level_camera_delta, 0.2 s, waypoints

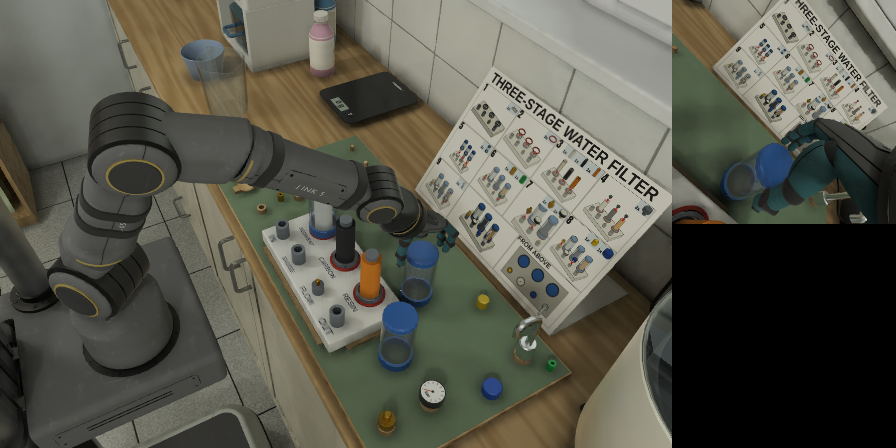R 139 690 594, 0 100 0, 89 0 46, 70, tips 12 -2 104, 18 80 105, 3 81 105. Base. Camera 822, 0 72 69, 100 1 0

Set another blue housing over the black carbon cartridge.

R500501500500500500498t500503500i500497500m500497500
